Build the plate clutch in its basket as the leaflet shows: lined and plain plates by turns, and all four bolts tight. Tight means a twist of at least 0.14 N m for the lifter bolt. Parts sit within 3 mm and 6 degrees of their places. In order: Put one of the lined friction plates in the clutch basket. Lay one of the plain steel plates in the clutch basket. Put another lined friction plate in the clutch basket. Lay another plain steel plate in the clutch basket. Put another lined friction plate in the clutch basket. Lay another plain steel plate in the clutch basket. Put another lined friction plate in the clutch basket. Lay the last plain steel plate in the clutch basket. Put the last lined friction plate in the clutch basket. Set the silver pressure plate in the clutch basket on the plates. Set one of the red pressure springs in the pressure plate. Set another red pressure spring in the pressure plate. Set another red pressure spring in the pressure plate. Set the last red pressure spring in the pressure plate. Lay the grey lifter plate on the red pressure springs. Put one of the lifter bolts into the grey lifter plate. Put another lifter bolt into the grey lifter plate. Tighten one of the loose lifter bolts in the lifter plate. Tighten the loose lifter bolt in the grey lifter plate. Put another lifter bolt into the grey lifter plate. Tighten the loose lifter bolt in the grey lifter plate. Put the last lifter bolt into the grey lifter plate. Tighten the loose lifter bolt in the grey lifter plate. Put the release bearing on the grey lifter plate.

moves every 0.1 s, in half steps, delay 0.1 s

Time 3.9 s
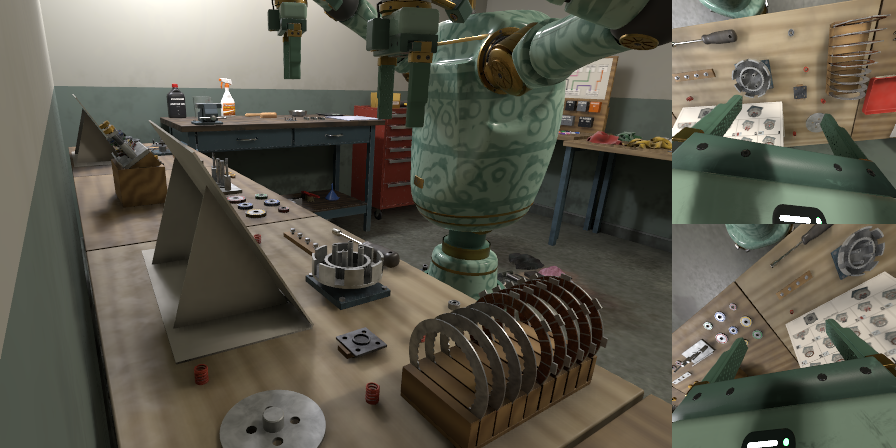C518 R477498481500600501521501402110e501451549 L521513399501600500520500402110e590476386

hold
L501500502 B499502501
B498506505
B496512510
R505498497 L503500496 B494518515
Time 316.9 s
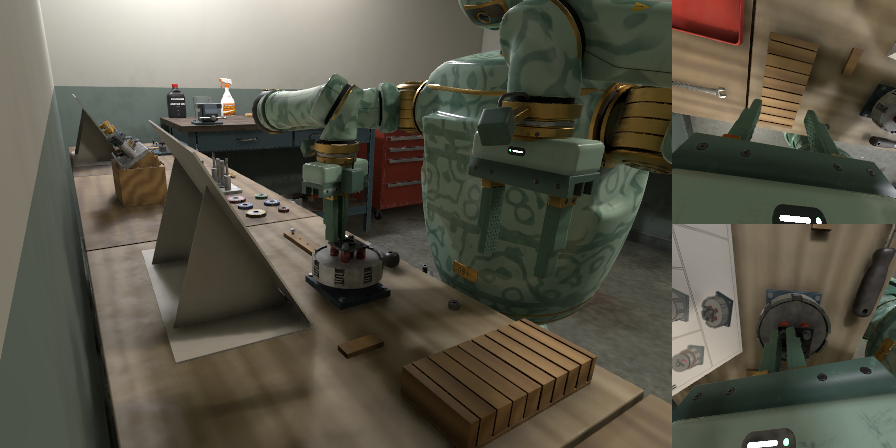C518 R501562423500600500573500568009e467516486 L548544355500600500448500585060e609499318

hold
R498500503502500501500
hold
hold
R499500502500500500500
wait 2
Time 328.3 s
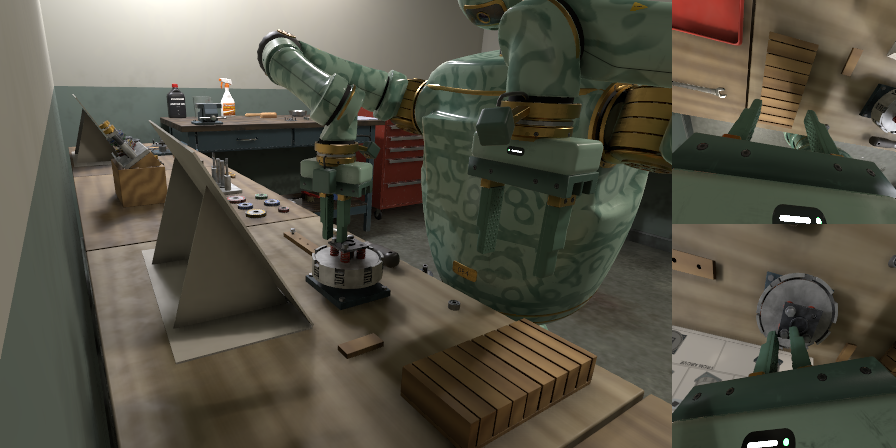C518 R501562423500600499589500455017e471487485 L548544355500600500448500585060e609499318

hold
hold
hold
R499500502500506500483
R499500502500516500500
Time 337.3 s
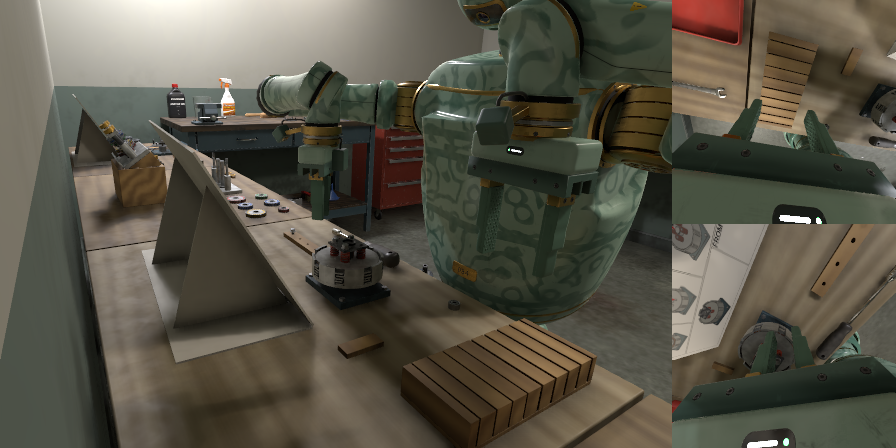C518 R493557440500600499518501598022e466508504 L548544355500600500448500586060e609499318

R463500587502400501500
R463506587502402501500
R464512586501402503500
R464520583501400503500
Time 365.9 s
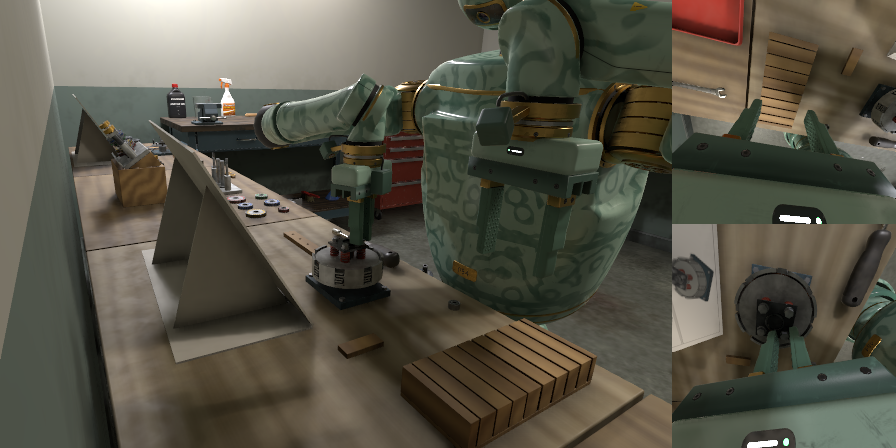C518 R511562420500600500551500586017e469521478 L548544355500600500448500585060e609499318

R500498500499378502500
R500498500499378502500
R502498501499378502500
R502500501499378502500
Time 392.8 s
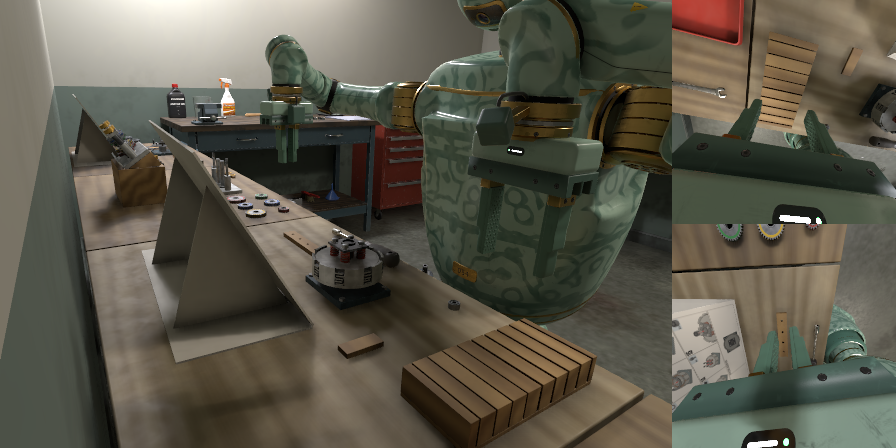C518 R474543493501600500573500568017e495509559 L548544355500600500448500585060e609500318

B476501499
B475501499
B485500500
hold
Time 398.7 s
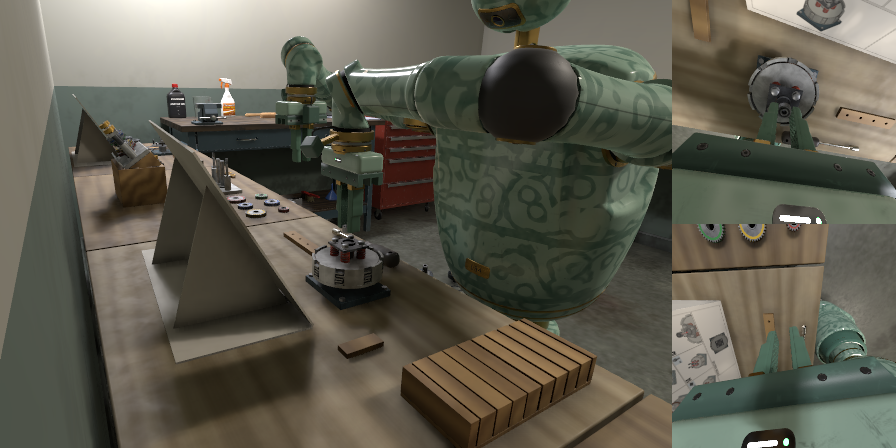C518 R481543498500600500574500568017e503509564 L507559422501600500448500585018e547502361

hold
hold
hold
hold
hold
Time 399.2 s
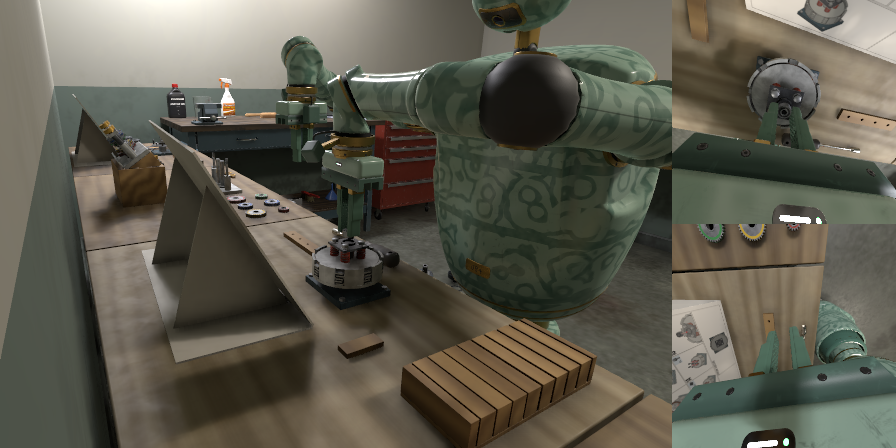C518 R481543498500600500574500568017e503509564 L507560421500600500447500585018e547503361

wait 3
L501502498
L501504498
L501506498
L502506501
L502508501
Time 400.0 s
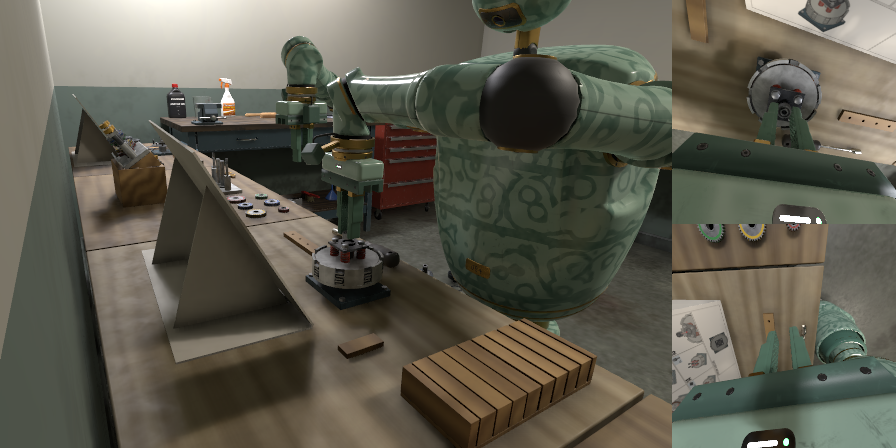C518 R481543498500600500574500568017e503509564 L507561421500600500448500585018e547504360

L502508501
L500510500
L500510500
L500498500
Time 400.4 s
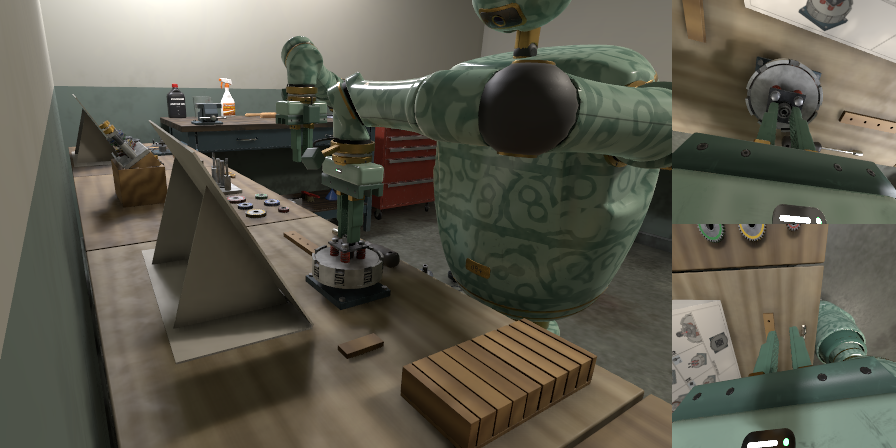C518 R481543498500600500574500568017e503509564 L507563421500600500447500585018e547505360

hold
hold
hold
hold
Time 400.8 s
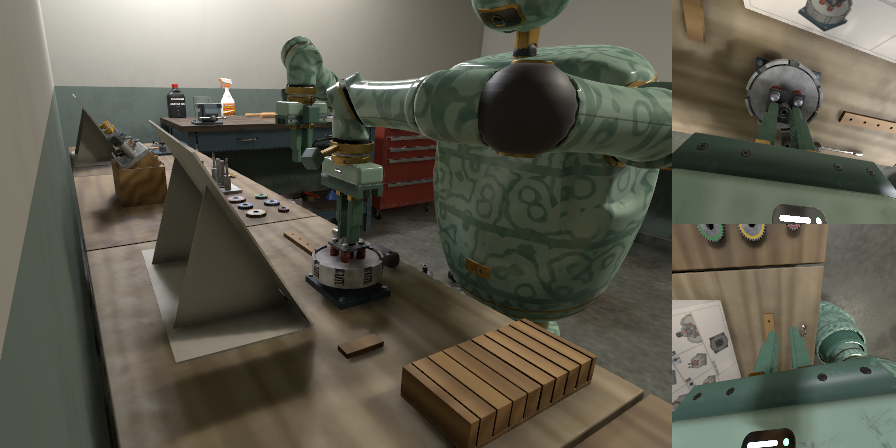C518 R481543498501600500574500568017e503509564 L507563421500600500448500585018e547505360

L502500501
hold
L503498499
L502496501
L502496501
L503498502
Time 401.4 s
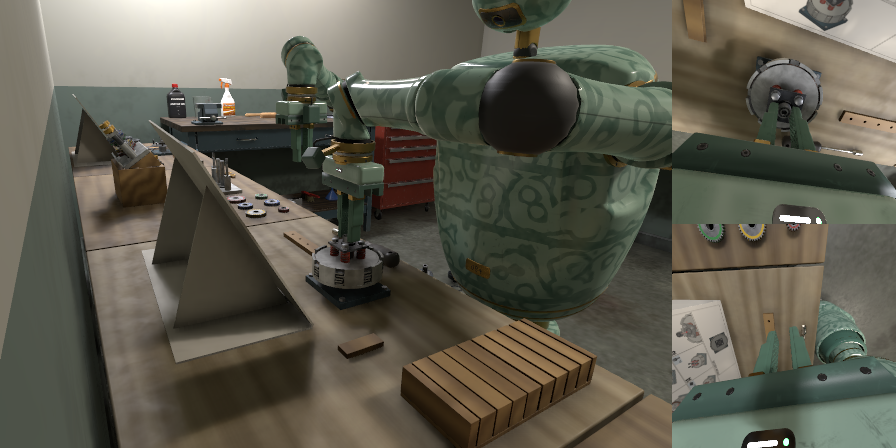C518 R481543498500600500574500568017e503509564 L507563421500600500447500585018e547505360

L503502502
L502506501
L502508501
L500500500
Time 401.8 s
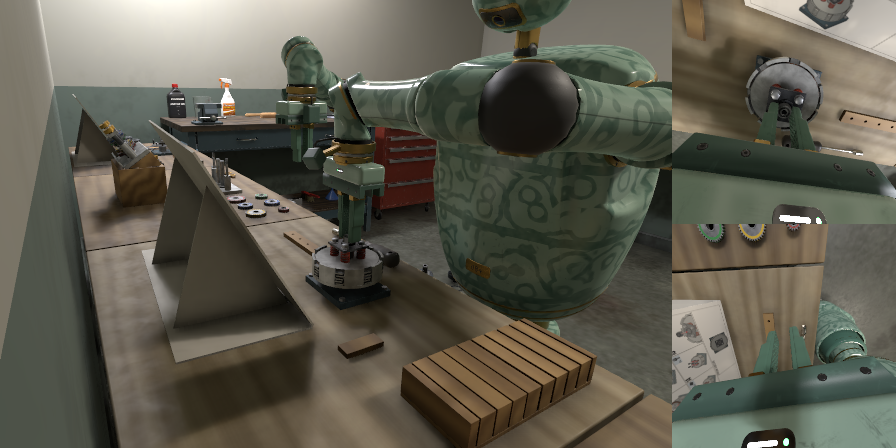C518 R481543498500600500574500568017e503509564 L508563421500600500447500585018e547505360

hold
hold
L502498501
hold
hold
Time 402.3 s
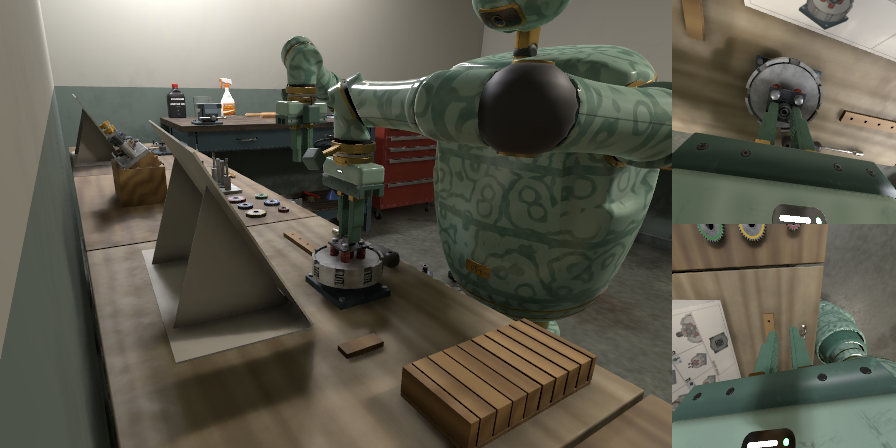C518 R481543498500600500574500568017e503509564 L508563421500600500447500585018e547505360

L502500501500500500510
L503500499500502500508
hold
L500498500500500500500
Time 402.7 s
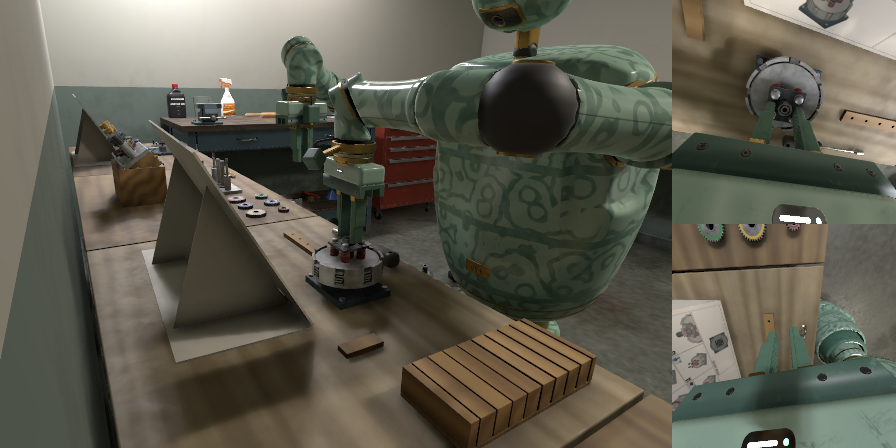C518 R481543498500600500574500568017e503509564 L508563421500600500448500586026e547505360

hold
hold
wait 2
R502498501500500500540 L502488501500500500540
R502498501500500500540 L506474494500500500540
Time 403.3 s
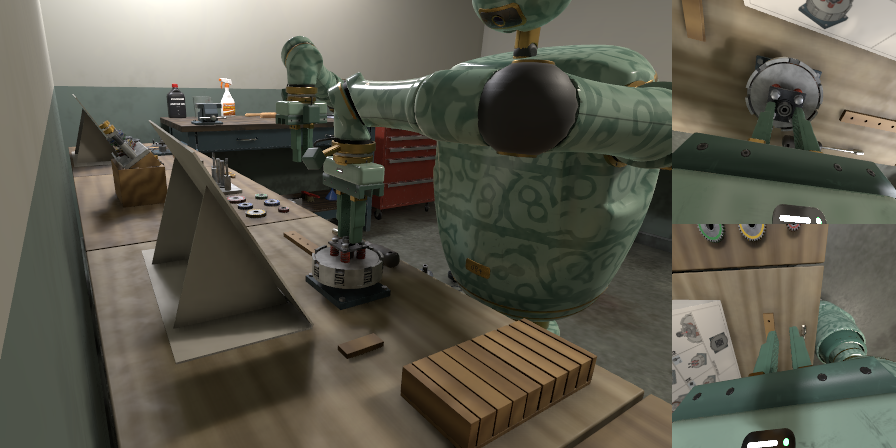C518 R481543498500600500574500568020e503509564 L508563421500600500448500585026e547505360

R500500500500500500540 L525460468500500500540
R501500498500500500540 L547452439500500500540
R503498499500500500540 L558446423500500500536
R503498499500500500513 L560446419
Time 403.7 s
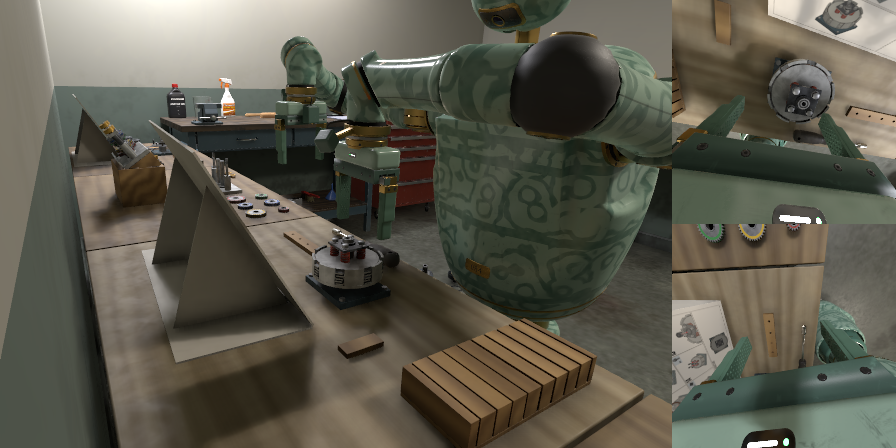C518 R481543498501600500574500568108e503509564 L514554413499600500448499585110e552500354

L562450420
L563454419
L565462415
L567470412
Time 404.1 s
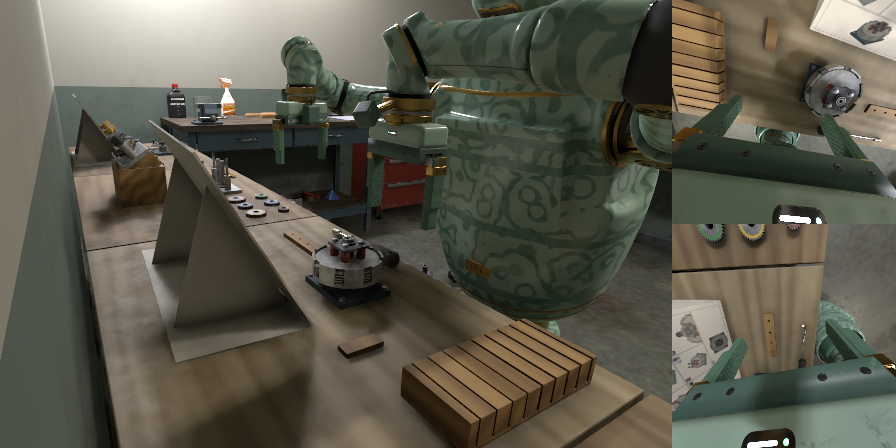C518 R481543498501600499574500568110e503509564 L526544396499600501448499585110e568493340

L568482410
L568492410
L568502410
L569510408
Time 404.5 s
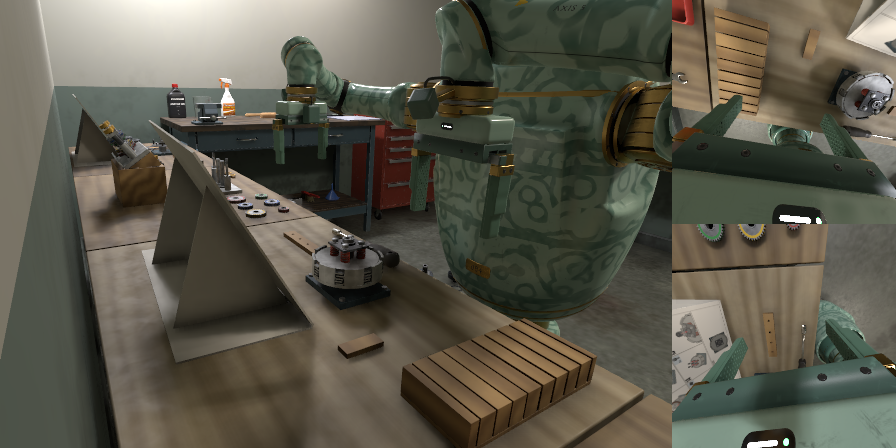C518 R481543498501600499574500568110e503509564 L539541377499600501448499585110e589493328

L571514409
L564514417
L542508448
L516504479
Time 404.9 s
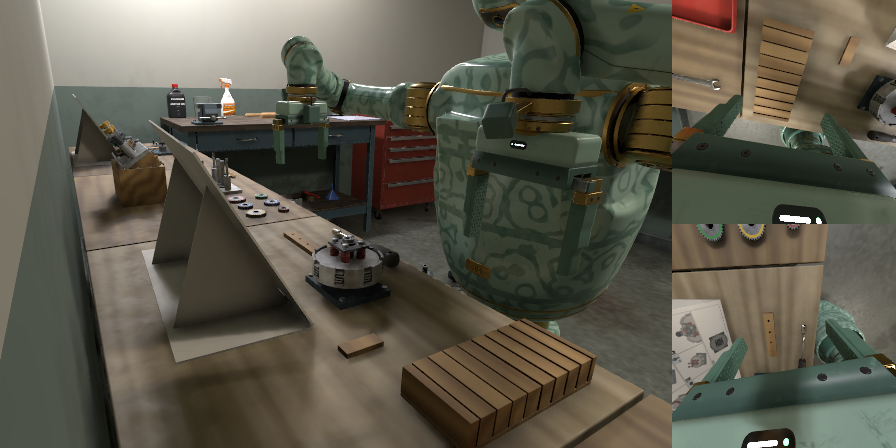C518 R482543497501600500574500568110e503509564 L551544359499600501448499585110e611500322

R499500502 L502500497
hold
L503500499498500499500
hold
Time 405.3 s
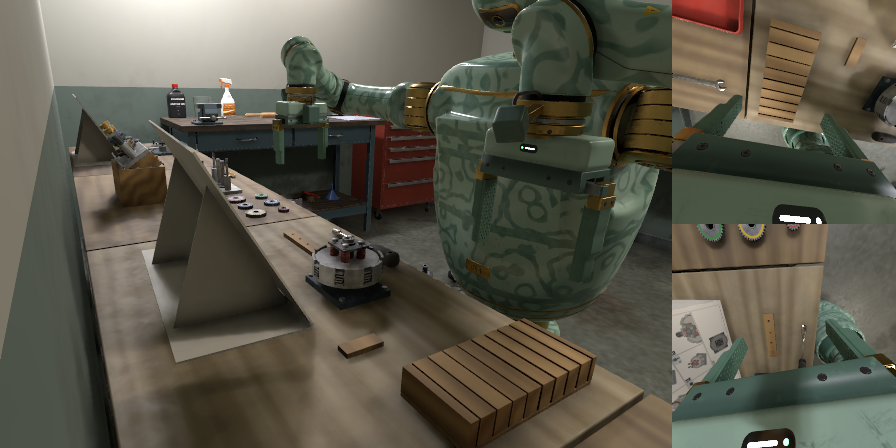C518 R481543498501600500574500568110e503509564 L552544358500600500448500585110e614501322

hold
L500498500
hold
hold
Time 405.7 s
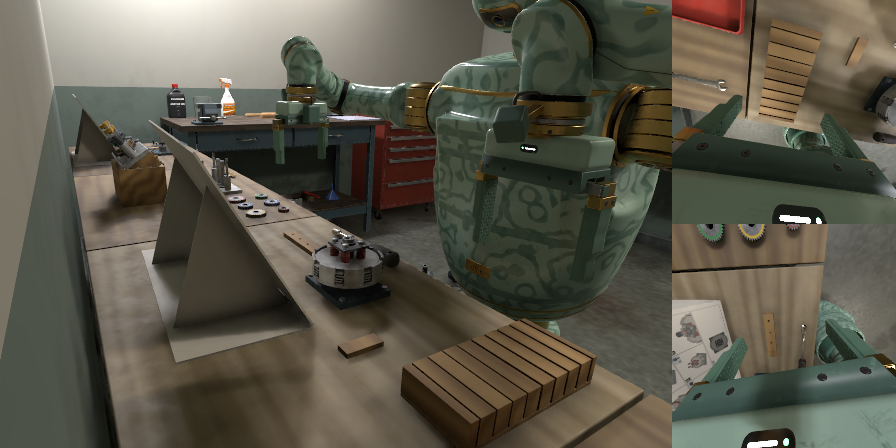C518 R481543498501600500574500568110e503509564 L552544358500600500448500585110e614501322

hold
hold
hold
hold
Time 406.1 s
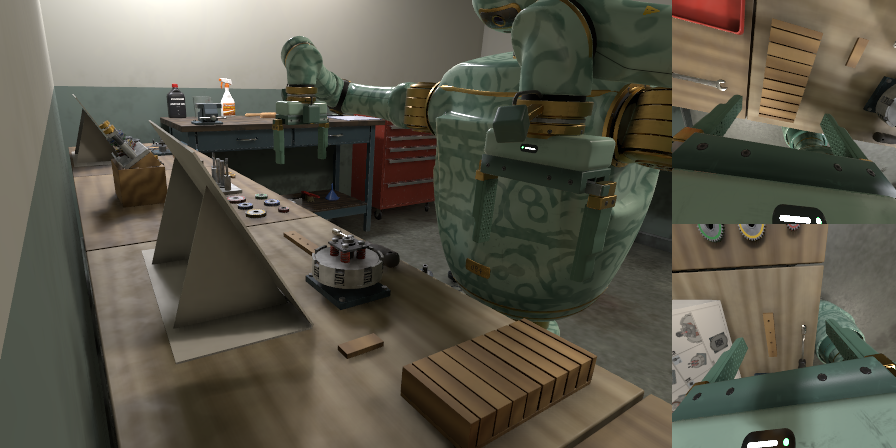C518 R481543498501600500574500568110e503509564 L552544358500600500448500585110e614500322

done
